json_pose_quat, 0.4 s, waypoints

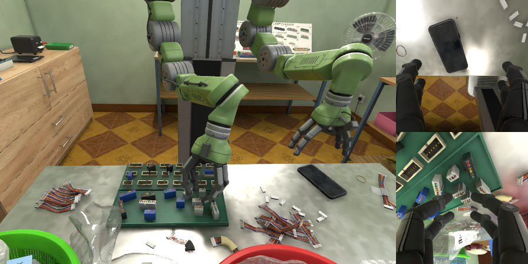R 596 -61 71, 33 -23 -92, 56 83 -1, 28, tips 19 -22 147, 18 22 146, -18 22 147, -18 -22 146. L 467 302 117, 0 0 -100, 0 -100 0, 126, tips 18 74 147, 18 -74 147, -18 -74 147, -18 74 147. Base. Camera 998 -104 490, -85 6 -51, 5 100 4
{"right": {"position": [0.596, -0.061, 0.071], "rotation": [0.195, 0.285, 0.936, -0.066], "gripper": 0.028, "thumb": [0.019, -0.022, 0.147], "index": [0.018, 0.022, 0.146], "middle": [-0.018, 0.022, 0.147], "ring": [-0.018, -0.022, 0.146]}, "left": {"position": [0.467, 0.302, 0.117], "rotation": [0.000, 1.000, 0.000, -0.001], "gripper": 0.126, "thumb": [0.018, 0.074, 0.147], "index": [0.018, -0.074, 0.147], "middle": [-0.018, -0.074, 0.147], "ring": [-0.018, 0.074, 0.147]}, "base": [0.000, 0.000, 0.000]}

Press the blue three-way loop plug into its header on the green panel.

{"right": {"position": [0.631, -0.069, 0.069], "rotation": [0.204, 0.141, 0.968, -0.030], "gripper": 0.029, "ring": [-0.018, -0.021, 0.147]}}
